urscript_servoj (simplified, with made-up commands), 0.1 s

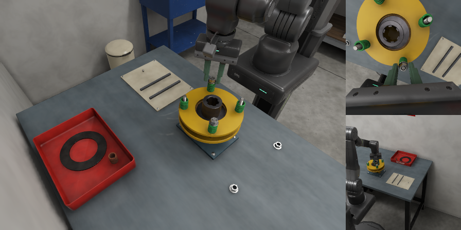R joints -10 20 104 0 56 -20, 439 2 168, 0 0 -100, 50 -87 0, 25. Torso joints 493. Base. Camera 843 299 581, -41 -49 -77, -76 65 -1
servoj([-0.1796, 0.3514, 1.8105, -0.0039, 0.9801, -0.3414])
rq_move(197)
set_torso([0.493])
set_base([0.000, 0.000, 0.0000])

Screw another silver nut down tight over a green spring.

servoj([-0.1775, 0.3507, 1.8095, -0.0043, 0.9810, -0.8494])
set_base([0.000, 0.000, 0.0001])
